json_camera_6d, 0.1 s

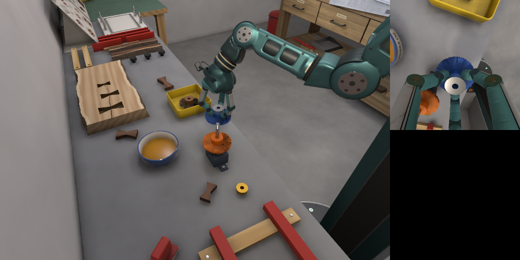R 73 -62 780, 4 73 69, 98 -15 11, 27, tips 0 -21 152, 19 11 152, -19 11 152. Base. Camera 1430, -4 -73 -68
{"arm": {"position": [0.073, -0.062, 0.780], "rotation": [-0.180, -0.672, 0.719, 0.983, -0.151, 0.106], "gripper": 0.027, "thumb": [0.000, -0.021, 0.152], "index": [0.019, 0.011, 0.152], "middle": [-0.019, 0.011, 0.152]}, "base": [0.000, 0.000, 0.000]}

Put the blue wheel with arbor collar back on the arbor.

{"arm": {"position": [0.069, -0.078, 0.734], "rotation": [-0.180, -0.670, 0.721, 0.983, -0.153, 0.103], "gripper": 0.011, "thumb": [0.000, -0.005, 0.145], "index": [-0.001, -0.001, 0.141], "middle": [0.001, 0.000, 0.141]}, "base": [0.000, 0.000, 0.000]}
